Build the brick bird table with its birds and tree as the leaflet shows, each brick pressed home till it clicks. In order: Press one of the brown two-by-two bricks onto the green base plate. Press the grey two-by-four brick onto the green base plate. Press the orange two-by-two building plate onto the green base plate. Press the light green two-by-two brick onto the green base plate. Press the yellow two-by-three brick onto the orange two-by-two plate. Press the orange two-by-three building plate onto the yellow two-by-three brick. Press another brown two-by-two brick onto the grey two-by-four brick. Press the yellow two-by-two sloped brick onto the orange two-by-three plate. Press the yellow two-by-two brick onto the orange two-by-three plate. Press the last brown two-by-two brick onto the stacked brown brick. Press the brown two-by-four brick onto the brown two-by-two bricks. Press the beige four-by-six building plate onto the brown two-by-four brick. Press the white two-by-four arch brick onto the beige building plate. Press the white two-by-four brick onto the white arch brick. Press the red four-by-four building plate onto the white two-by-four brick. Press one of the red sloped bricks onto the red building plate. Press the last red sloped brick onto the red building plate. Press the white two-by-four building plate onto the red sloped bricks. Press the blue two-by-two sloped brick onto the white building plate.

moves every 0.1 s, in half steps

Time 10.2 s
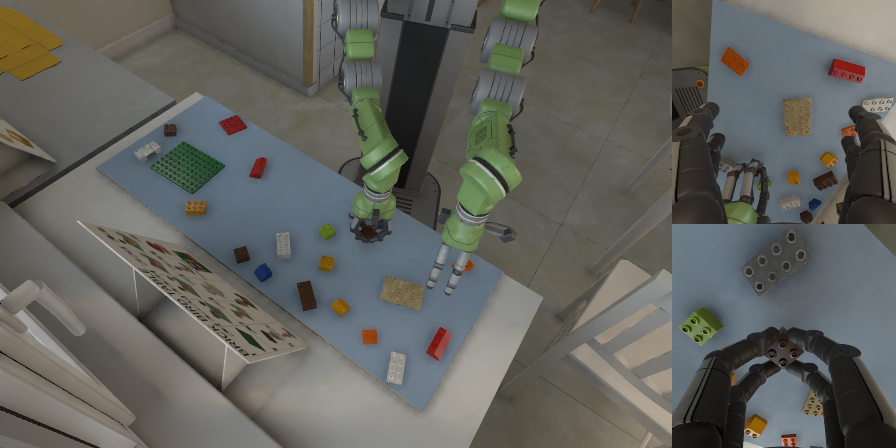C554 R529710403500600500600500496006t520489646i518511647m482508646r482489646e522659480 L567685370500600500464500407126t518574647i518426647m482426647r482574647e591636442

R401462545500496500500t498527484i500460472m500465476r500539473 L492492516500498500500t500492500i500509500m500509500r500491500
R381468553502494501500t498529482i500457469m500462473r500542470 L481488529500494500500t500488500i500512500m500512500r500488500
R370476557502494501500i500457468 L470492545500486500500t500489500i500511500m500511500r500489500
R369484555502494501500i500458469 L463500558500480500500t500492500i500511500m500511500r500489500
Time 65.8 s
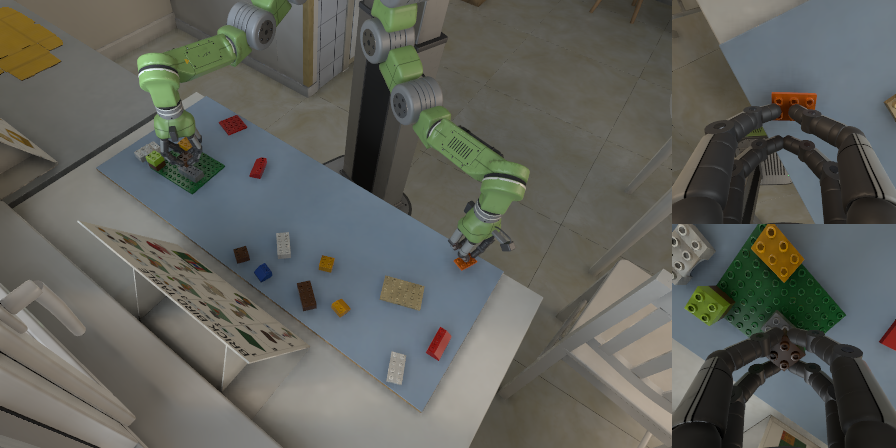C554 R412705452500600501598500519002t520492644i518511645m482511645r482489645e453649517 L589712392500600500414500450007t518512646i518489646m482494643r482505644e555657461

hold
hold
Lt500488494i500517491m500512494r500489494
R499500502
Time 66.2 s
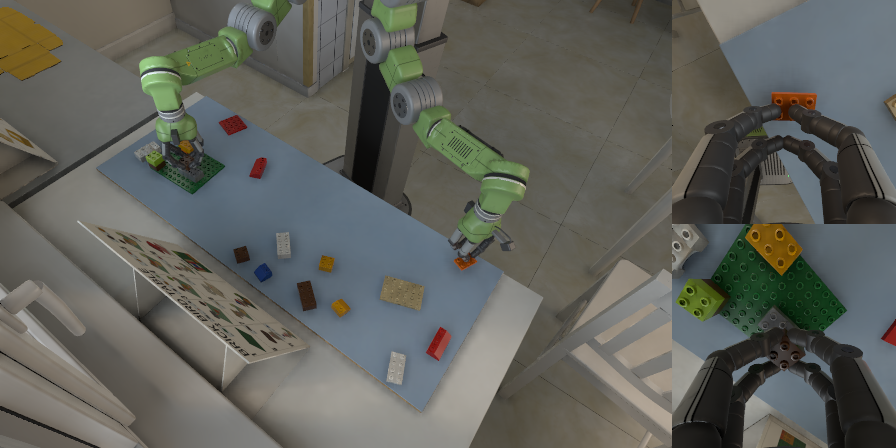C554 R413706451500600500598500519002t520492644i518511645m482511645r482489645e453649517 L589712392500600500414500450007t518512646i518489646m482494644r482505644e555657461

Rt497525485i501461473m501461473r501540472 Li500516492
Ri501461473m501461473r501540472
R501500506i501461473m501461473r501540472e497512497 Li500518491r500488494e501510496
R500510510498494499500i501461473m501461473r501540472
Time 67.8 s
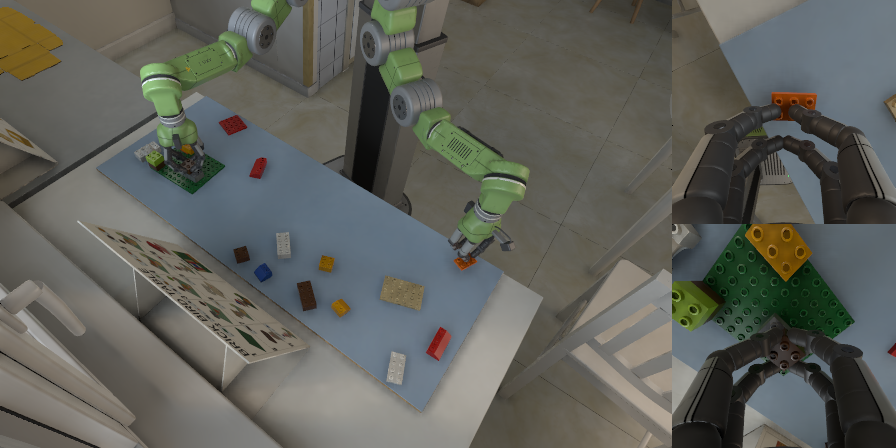C554 R412712453502600499597499523002t520492645i518511645m482511645r482489645e453653518 L589712392500600500414500450007t518512646i518489646m482494644r482505644e555659461

R500508503t497525485i502461472m502461473r502539472
R502516504i502461473m502461473r502540472
R502522504i502461473m502461473r502540472
R500524503i502461473m502461473r502539472
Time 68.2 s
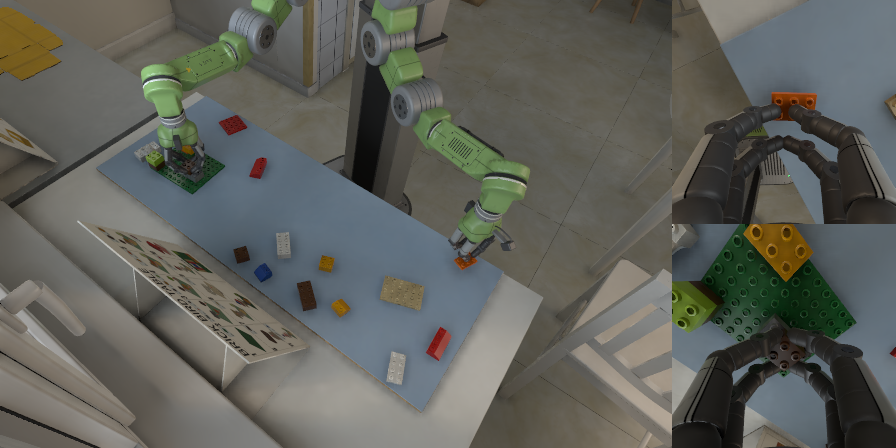C554 R412712453501600498597499523002t519492645i518511645m482511645r482489645e453653518 L589712392500600500414500450007t518512646i518489646m482494644r482505644e555659461

R500522503t499526483
hold
hold
R500512503 L472498503500502500500
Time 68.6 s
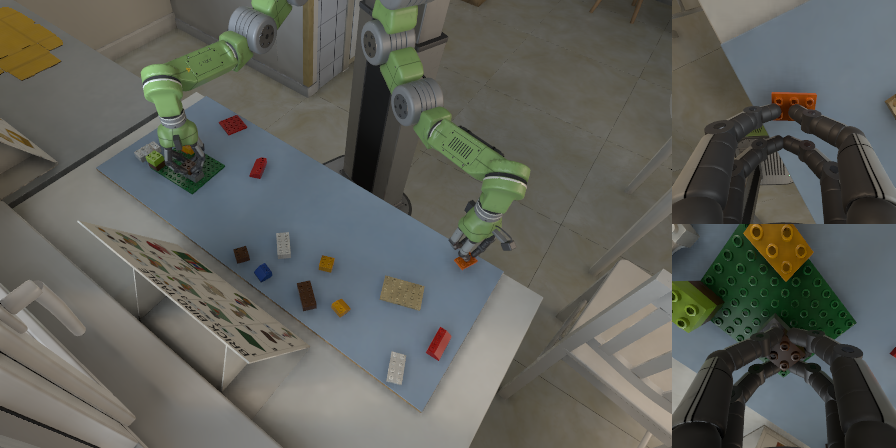C554 R412713453501600499597499524002t520493644i518511645m482511645r482489645e453653518 L589712393500600500414500450007t518512646i518489646m482494644r482505644e555659461

R502504504t499520488i500469481m500469481r500531481 L441496509500504500500
R500500503t499507497i500488495m500488495r500512495 L408496517500508500500
R500498503t500499500i500500501m500501500r500500501 L387494524500512500500
Rt500499500i500501500m500501500r500499500 L372492529500516500500
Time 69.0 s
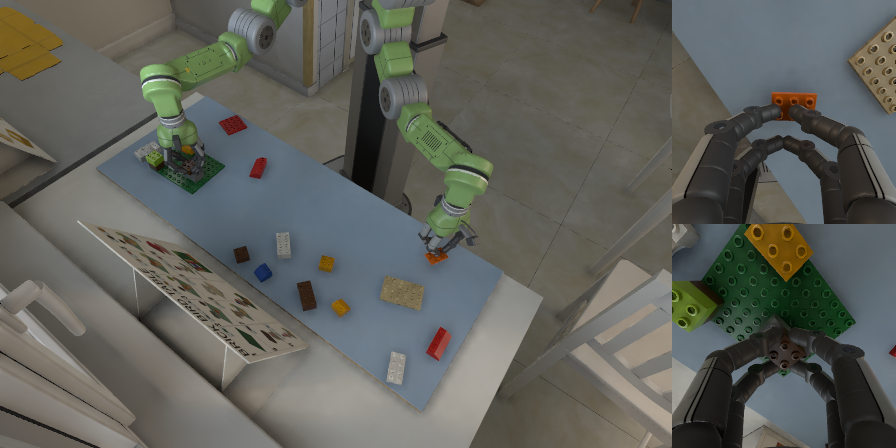C554 R412712453502600499597499524006t520491645i518513646m482513646r482488646e453653518 L568711395501600499410500456007t518512646i518489646m482494644r482505644e548660468

Rt500498500i500501500m500501500r500498500 L365490532502520501500
Ri500501499m500501499r500498499 L362490532500522503500
R502498504t499494500i500505500m500505500r500494500 L364490533500522503500
R502490504t498486501i500511500m500512500r500489500 L364488536500524503500
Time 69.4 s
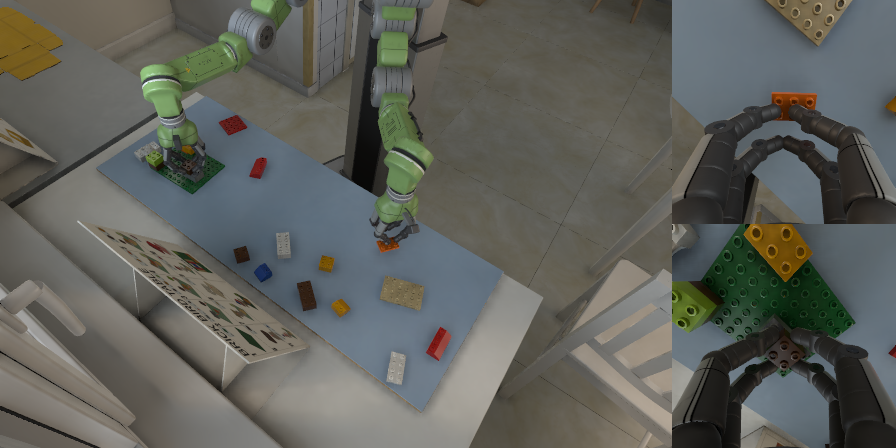C554 R412712453502600499597499523013t520487645i518516646m482516645r482484646e453653518 L539709402501600499404501471007t518512646i518489646m482494644r482505644e542661477

R500482503t498485501i500512501m500513501r500487501 L363488537500526503500
R502468501t499492501i500507501m500507501r500493501 L363486540502526501500
R498454506500498500500t500497501 L364484543502528501500
R484444526500492500500t500495500i500505500m500505500r500495500 L365484544502528504500
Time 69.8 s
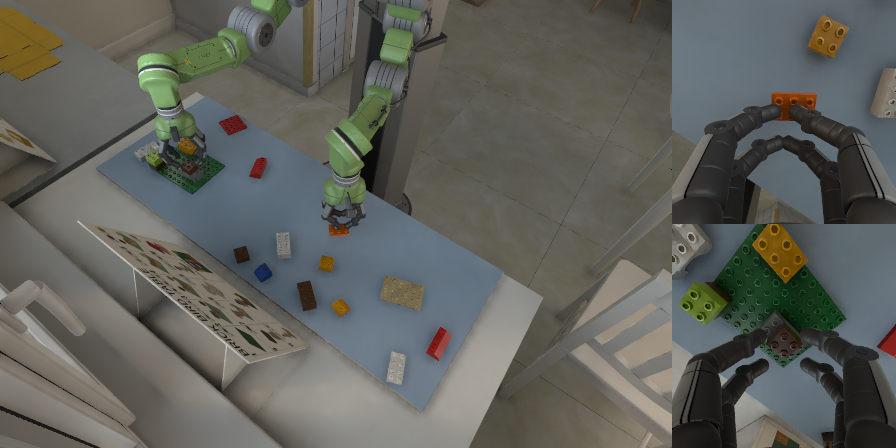C554 R411705454501600499597499525033t519475647i518525647m482525646r482475647e453652518 L510706409501600500400501490007t518512646i518489646m482494644r482505644e539660479

R466440550500486500500t500495500i500505500 L365484547502528504500
R451430571500478500500m500504500 L366482550500528503500
R444420584500470500500 L367482554500528503500
R443416588502464501500 L370482557500530503500
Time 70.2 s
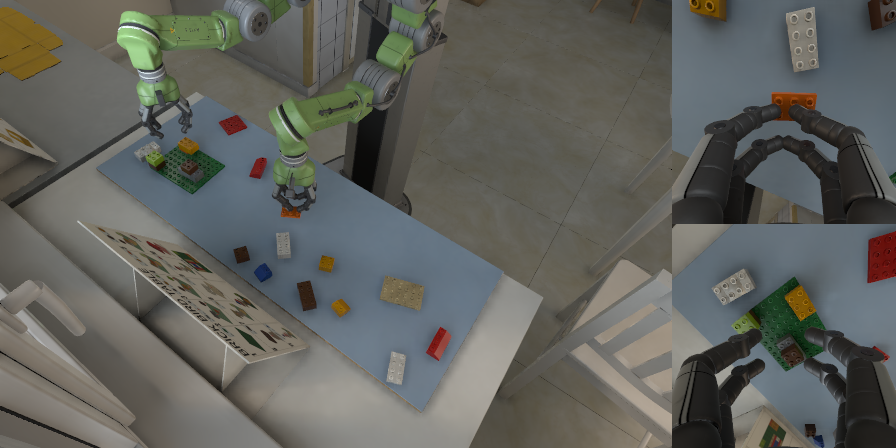C554 R401689468501600498591500542043t519470646i518529647m482530646r482470646e449648525 L482703419501600500401501511007t518512646i518489646m482494644r482505644e532659476

R442416589503460500500 L371482559500530503500
R439418590503458500500 L373482563500528503500
R438420591503458500500 L376482566500526503500
R437426596503462503500 L376484572500526503500
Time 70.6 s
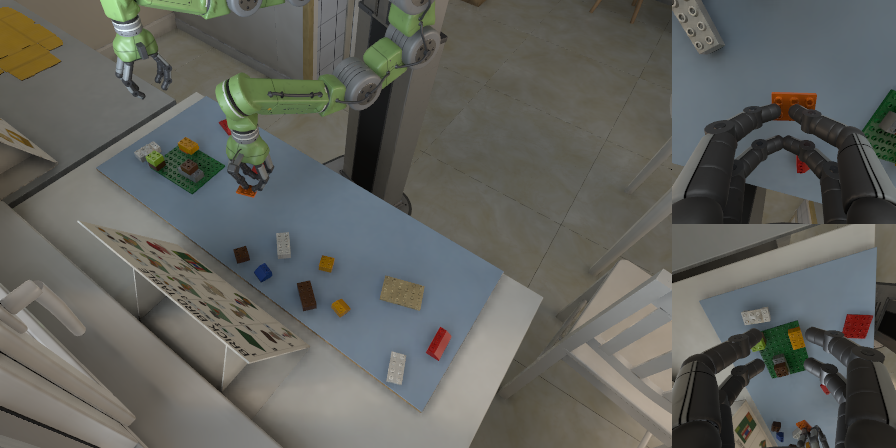C554 R388672486501600499575500567043t519470646i518530647m482530646r482470646e444635533 L455700432501600499405501531007t518512646i518489646m482494644r482505644e520656473

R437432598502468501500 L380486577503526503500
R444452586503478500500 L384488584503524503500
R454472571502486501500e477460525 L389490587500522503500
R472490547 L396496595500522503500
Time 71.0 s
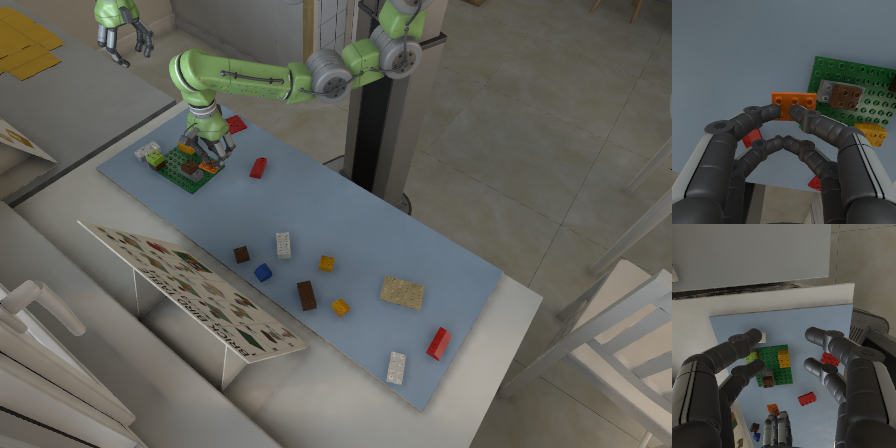C554 R376664503500600499564500577043t519470646i518530647m482530646r482470646e440625541 L431698449501600500412501547007t518512646i518489646m482494644r482505644e503653473

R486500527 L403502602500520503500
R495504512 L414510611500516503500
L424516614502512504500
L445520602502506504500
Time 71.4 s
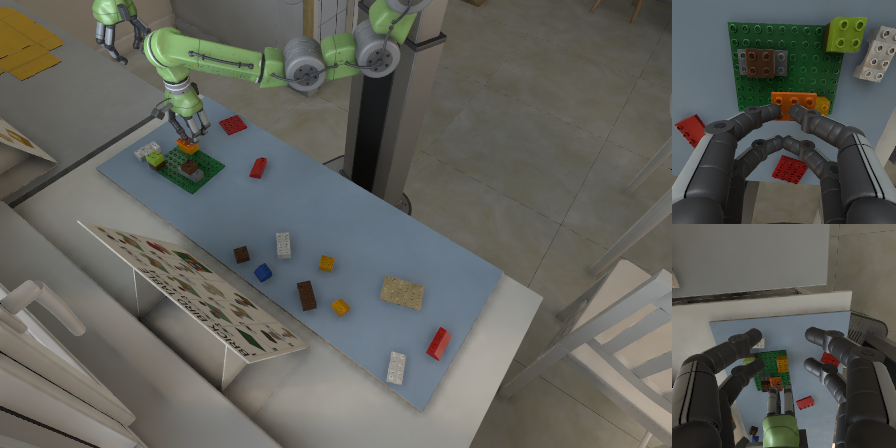C554 R374665505500600499564500577043t519470646i518530647m482530646r482470646e439625542 L413701472501600500417501556007t518512646i518489646m482494644r482505644e489650480

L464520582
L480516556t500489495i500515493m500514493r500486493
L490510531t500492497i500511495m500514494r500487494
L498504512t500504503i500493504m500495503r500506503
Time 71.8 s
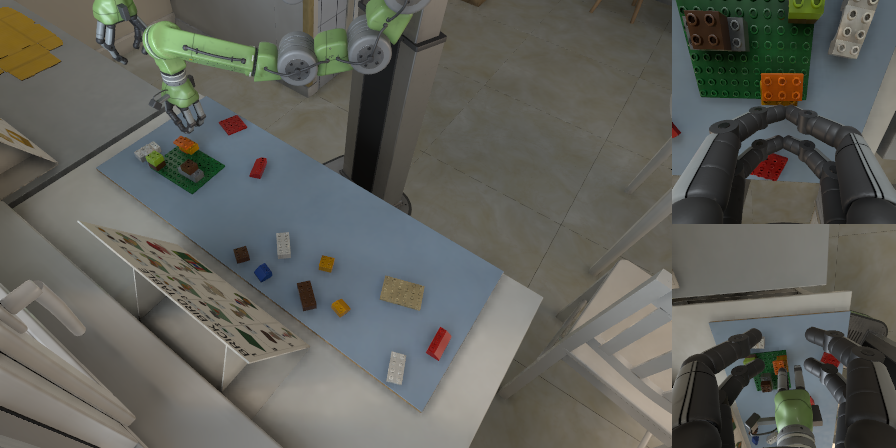C554 R374665505500600500564500577043t519470646i518530647m482530646r482470646e439625542 L408704482500600500417500556000t518507644i518495643m482494644r482505644e485650485

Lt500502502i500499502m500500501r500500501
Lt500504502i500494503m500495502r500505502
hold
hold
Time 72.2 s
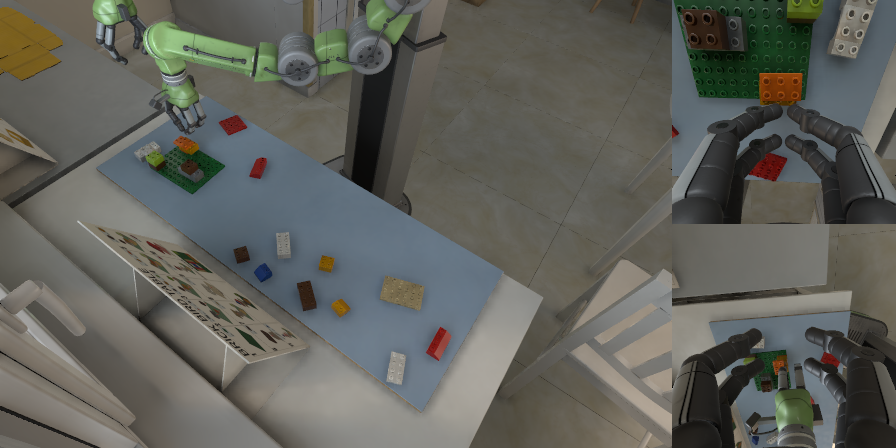C554 R374665505500600500564500577043t519470646i518530647m482530646r482470646e439625542 L408704482500600500417500556004t518511646i518490646m482490646r482510646e485650485

hold
hold
L521498481500498500500t500502500i500498500m500498500r500502500
L543496460500496500500t500506500i500494500m500493500r500507500
L568498437500492500500i500494500
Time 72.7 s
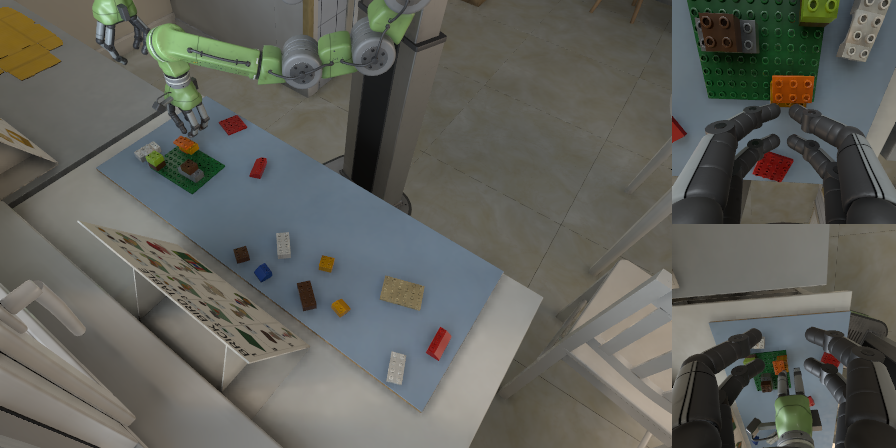C554 R374665505500600500564500577043t519470646i518530647m482530646r482470646e439625542 L412704479500600500416499555009t518513646i518487646m482487646r482512646e489652484

L586496418500488500500
L598496407500484500500
L603496403500480497500
L607498404500478497500
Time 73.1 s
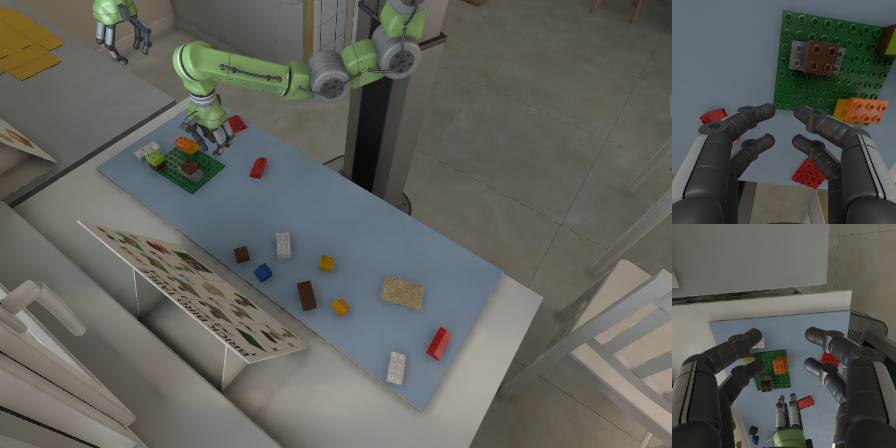C554 R375665505500600500564500577043t519470646i518530647m482530646r482470646e439625542 L432703460498600501411498545018t518517646i518483647m482482646r482517646e505658478

L606498406500478497500
L609498406500476497500
L610498407500474497500
L612498411498474496500
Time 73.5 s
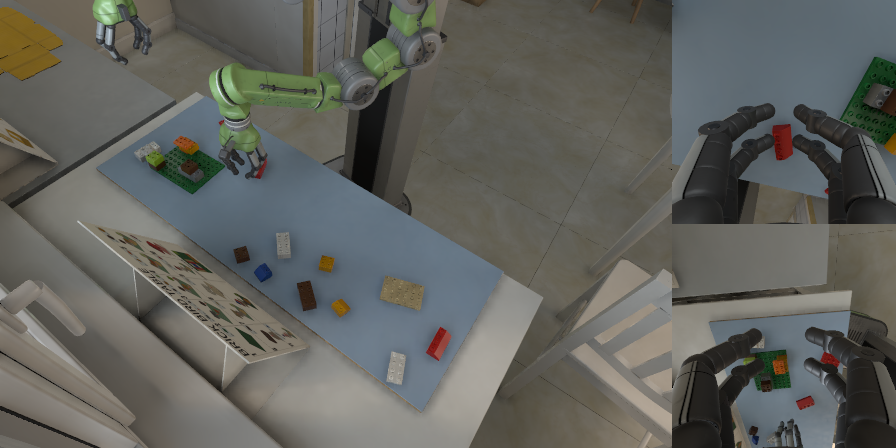C554 R375665505500600500564500577043t519470646i518530647m482530646r482470646e439625542 L454703441498600501404498529018t518517646i518483647m482482646r482517646e521660476

L614498412498472496500
L614498415500472497500
L616498416500472497500
L619496419500472497500
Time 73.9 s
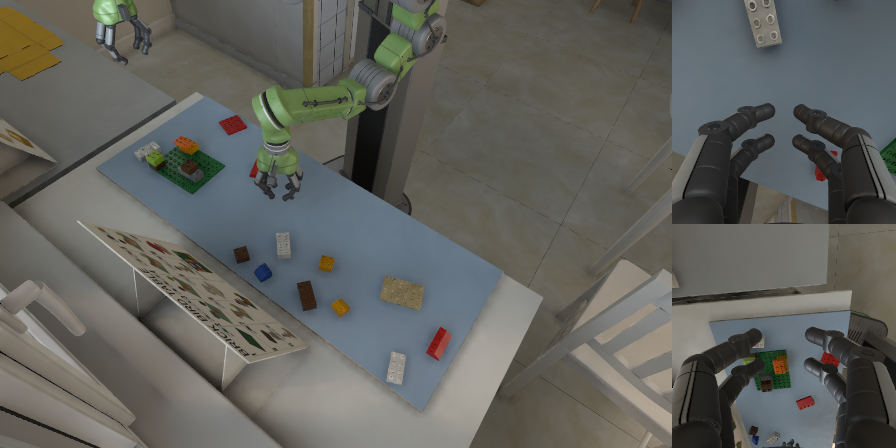C554 R375665505500600500564500577043t519470646i518530647m482530646r482470646e439625542 L478702423499600501400499509018t518517646i518483647m482482646r482517646e531659476

L619498422498470499500
L622498424498470499500
L624500428498472496500
L627500431498472496500
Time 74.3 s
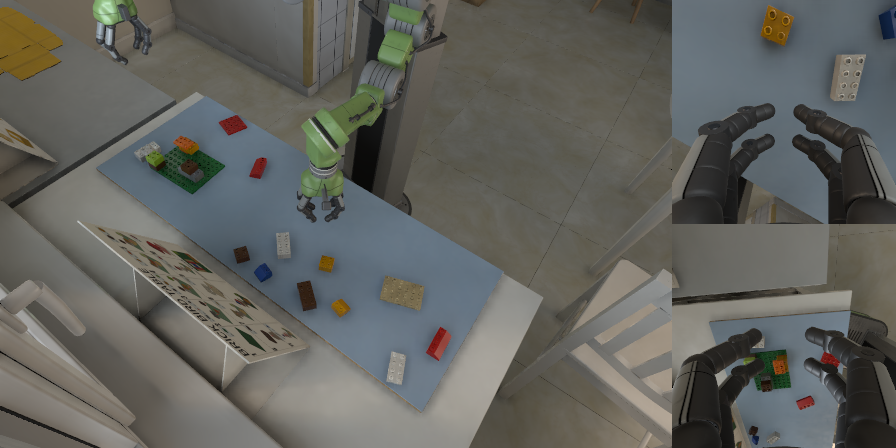C554 R375665505500600500564500577043t519470646i518530647m482530646r482470646e439625542 L504702408498600500401499488018t518517646i518483647m482482646r482517646e536658475

L629500435500472497500
L632500440500474497500
L633502446500476497500
L637504453498476499500
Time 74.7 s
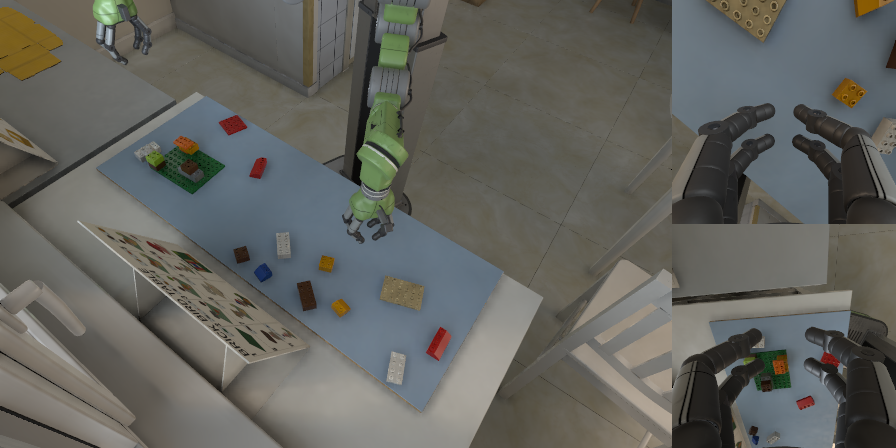C554 R375665505500600500564500577043t519470646i518530647m482530646r482470646e439625542 L531702395499600501405499469018t518517646i518483647m482482646r482517646e540657469

L637504460498476499500
L639504469498478496500
L641508479498482496500
L643510490500486497500
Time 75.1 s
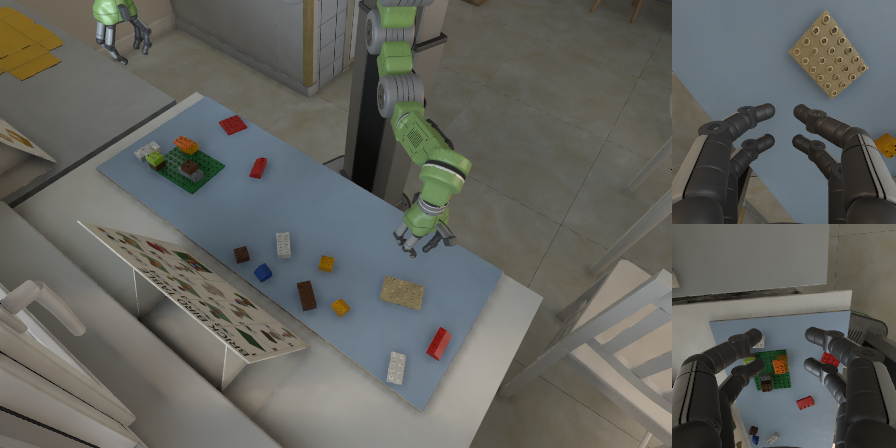C554 R375665505500600500564500577043t519470646i518530647m482530646r482470646e439625542 L560703389499600500411499454018t518517646i518483647m482482646r482517646e546656462

L638512502498488499500
L622512512
L594512518
L560508516500500497500
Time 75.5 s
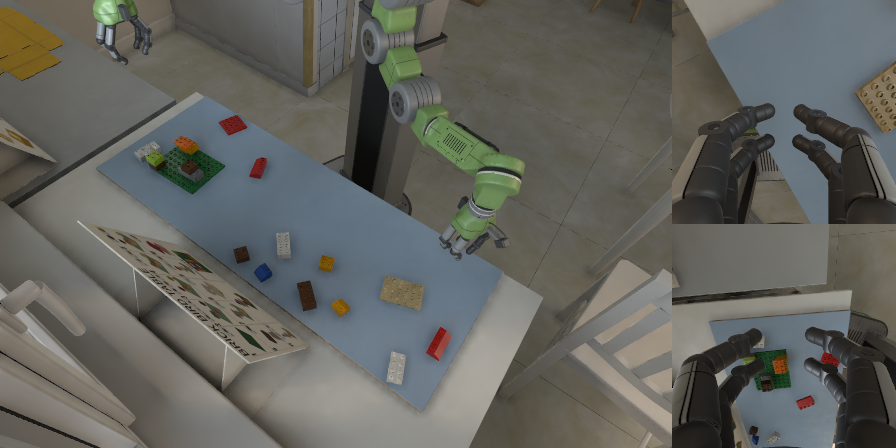C554 R375664505500600500564500577043t519470646i518530647m482530646r482470646e439625542 L585706391499600500414499450018t518517646i518483647m482482646r482517646e554656460

L534502512
L515500507
hold
hold
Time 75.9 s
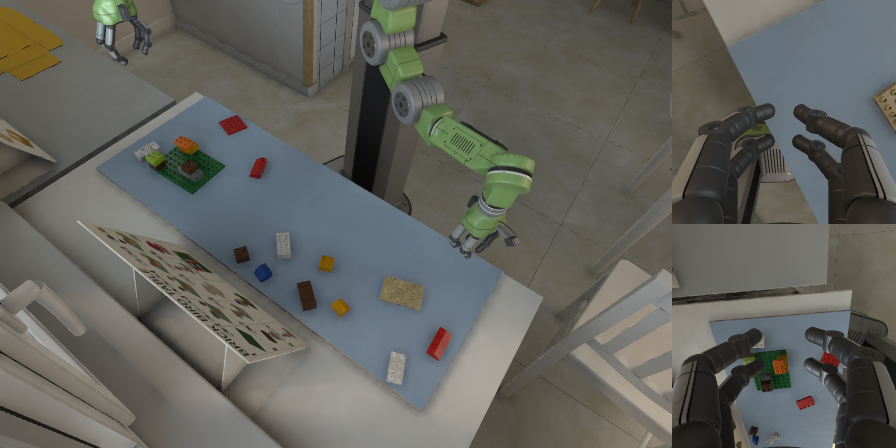C554 R375665505500600500564500577043t519470646i518530647m482530646r482470646e439625542 L589707392500600500414500450018t518517646i518483647m482482646r482517646e555656460

hold
R514498486500510500500t500505500i500494500m500495500r500505500
R530500467500522500500t500511500i500489500m500489500r500511500
R543520448500544500500t500511500i500488500m500488500r500512500e522520479
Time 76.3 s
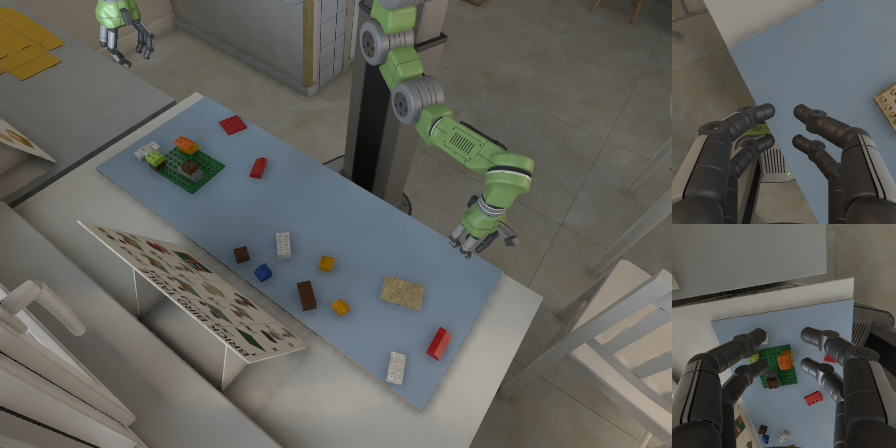C554 R379665500500600500572501569029t519478646i518523647m482523647r482476647e440625541 L589707392500600500414500450018t518517646i518483647m482482646r482517646e555656460

R551542438500566500500t500504499i500493498m500494498r500506498e526532475 Le500500500
R552556437500580500500t500514495i500479492m500479492r500521492
R550562440500586500500t500501500i500499500m500499500r500501500
R546566444498588499500t500509497i500487496m500488496r500513496
